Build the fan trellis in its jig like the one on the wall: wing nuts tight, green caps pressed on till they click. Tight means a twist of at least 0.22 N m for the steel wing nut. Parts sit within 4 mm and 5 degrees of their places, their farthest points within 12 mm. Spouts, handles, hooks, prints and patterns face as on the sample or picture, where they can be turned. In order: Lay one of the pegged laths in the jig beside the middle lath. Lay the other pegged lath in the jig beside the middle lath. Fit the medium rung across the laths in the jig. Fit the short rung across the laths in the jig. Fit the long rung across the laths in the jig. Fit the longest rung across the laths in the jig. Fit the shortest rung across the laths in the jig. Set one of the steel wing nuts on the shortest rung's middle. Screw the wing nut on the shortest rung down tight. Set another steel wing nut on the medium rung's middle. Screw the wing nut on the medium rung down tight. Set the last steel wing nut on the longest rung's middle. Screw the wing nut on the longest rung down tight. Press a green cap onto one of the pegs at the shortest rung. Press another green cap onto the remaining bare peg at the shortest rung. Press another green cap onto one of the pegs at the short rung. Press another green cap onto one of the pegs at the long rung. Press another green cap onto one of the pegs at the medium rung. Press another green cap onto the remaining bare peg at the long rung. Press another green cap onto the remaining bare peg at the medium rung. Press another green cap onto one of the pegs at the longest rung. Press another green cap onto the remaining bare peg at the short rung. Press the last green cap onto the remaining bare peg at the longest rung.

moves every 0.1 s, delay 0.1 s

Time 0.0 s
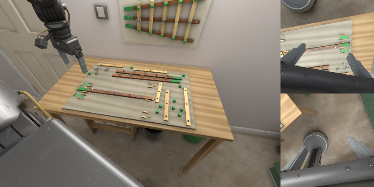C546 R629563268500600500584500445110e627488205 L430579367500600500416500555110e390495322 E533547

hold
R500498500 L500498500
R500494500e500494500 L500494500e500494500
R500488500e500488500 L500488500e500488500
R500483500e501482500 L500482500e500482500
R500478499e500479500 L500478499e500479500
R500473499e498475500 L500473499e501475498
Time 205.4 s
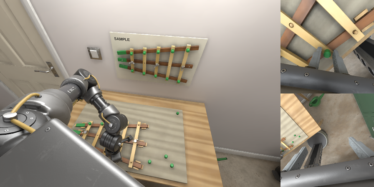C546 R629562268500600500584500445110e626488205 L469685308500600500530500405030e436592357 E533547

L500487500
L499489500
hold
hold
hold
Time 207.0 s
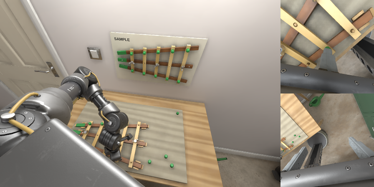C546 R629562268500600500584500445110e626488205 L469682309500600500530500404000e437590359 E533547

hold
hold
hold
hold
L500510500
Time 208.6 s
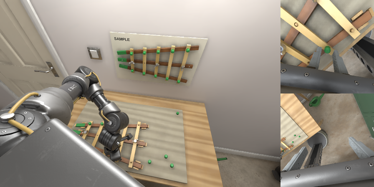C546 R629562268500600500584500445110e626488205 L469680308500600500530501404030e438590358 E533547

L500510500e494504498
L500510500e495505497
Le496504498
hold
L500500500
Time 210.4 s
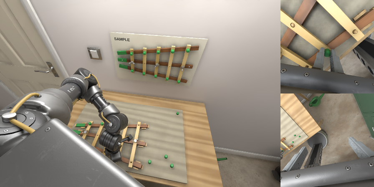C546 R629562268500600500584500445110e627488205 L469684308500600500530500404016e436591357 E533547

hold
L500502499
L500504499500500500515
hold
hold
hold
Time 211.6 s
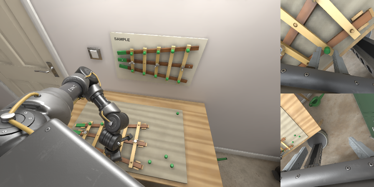C546 R629562268500600500584500445110e627488205 L470680308500600500530500404031e440589359 E533547

L553493502e563489502
L562499502e562493497
L564500501e557495492
L564500501e552494490
L563500501
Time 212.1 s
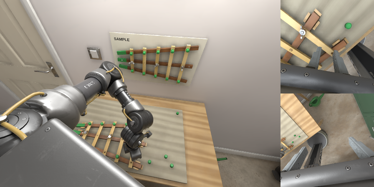C546 R629562268500600500584500445110e626488205 L492675309500600500530500404031e468584359 E533547

L563499501
L563500501
L558504502
L550509502
L534512501
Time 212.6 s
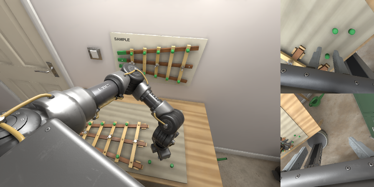C546 R629562268500600500584500445110e627488205 L524676309499600500530500404031e491582351 E533547

L518513500
L506509500
hold
hold
hold
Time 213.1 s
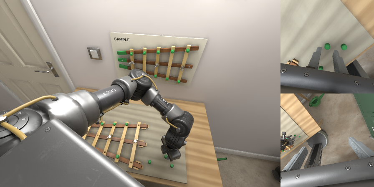C546 R629562268500600500584500445110e627488205 L536681309500600500530500404031e497585346 E533547

hold
L500505500
L500511500
L499517500
L500520500
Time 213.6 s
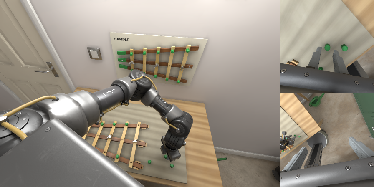C546 R629562268500600500584500445110e627488205 L536683309500600500530500404031e496586346 E533547

L500518500
L500514499
L500507500500500499500
hold
hold
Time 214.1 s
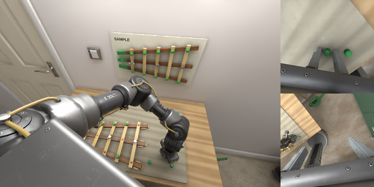C546 R629562268500600500584500445110e627488205 L536691309500600500529500404031e496591344 E533547

L500500500500500500469
hold
hold
hold
hold
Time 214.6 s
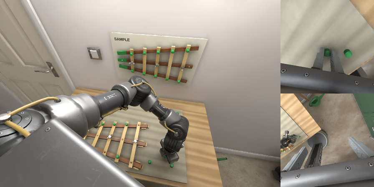C546 R629562268500600500584500445110e627488205 L536691309500600500530500404017e495591344 E533547

hold
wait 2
L499493500
L499485500
L499475500
L496470500
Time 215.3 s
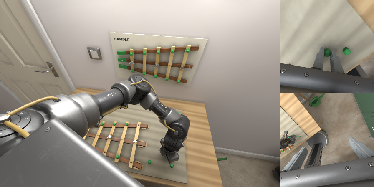C546 R629562268500600500584500445110e627488205 L536687309501600500530500404017e495590345 E533547

L482471501e491480515
L465477502e479483520
L448487503
L440496504
L437501504
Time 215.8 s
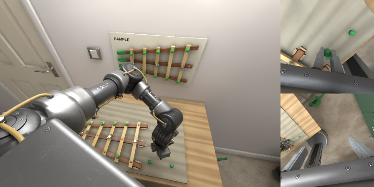C546 R629562268500600500584500445110e626488205 L521675310501600500530500404017e488582353 E533547

L436502504
L437501503
L437501503
L437501503
L436501504e433499504
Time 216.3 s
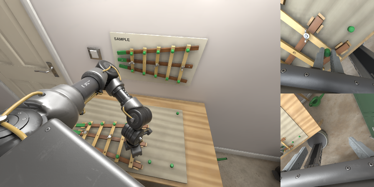C546 R629562268500600500584500445110e626488205 L489676312501600500530500404017e461584360 E533547

L436501504e427497498
L437501504e420494492
L442501503
L448501502
L462501501
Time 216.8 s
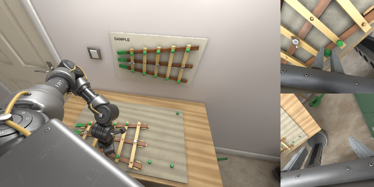C546 R629562268500600500584500445110e627488205 L459676314500600500530500404017e424582359 E533547

L476500501
L489500502
L497500501
hold
hold
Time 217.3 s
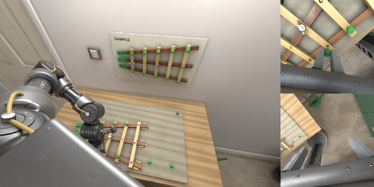C546 R629562268500600500584500445110e627488205 L450677315500600500530500404017e406579353 E533547

hold
L499506499
L499512499
L500516500
L501517500
